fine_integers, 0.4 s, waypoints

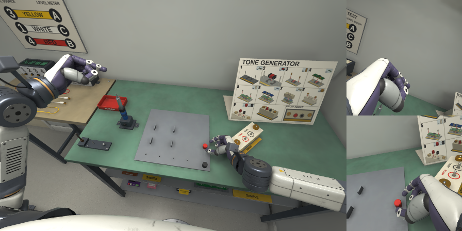R 451 -98 889, 24 67 -71, 94 -34 0, 18, tips 15 24 124, 16 69 125, 6 43 74, -10 40 66, -22 39 60. L 473 280 1204, 55 -76 -35, -83 -48 -28, 0, tips 21 -43 81, 18 -44 123, 7 -44 74, -10 -40 66, -22 -39 60. Base. Camera 126 12 1447, 64 10 -76, 15 -99 0
45066,-9817,88906,-20858,-14676,-8648,1771,1474,2359,12404,1551,6915,12490,618,4345,7420,-975,3987,6572,-2151,3882,5982,47335,27994,120442,18868,-13500,15372,0,2128,-4326,8052,1811,-4442,12328,653,-4360,7418,-1011,-3997,6639,-2236,-3897,5959,0,0,0

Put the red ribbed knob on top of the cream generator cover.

45469,-8566,87239,-20865,-14664,-8647,1781,1484,2352,12406,1537,6939,12492,609,4392,7384,-1052,3983,6579,-2124,3954,5953,47291,27967,120477,18864,-13503,15377,0,2117,-4401,8025,1800,-4557,12333,655,-4359,7409,-993,-4066,6681,-2234,-3898,5951,0,4,2
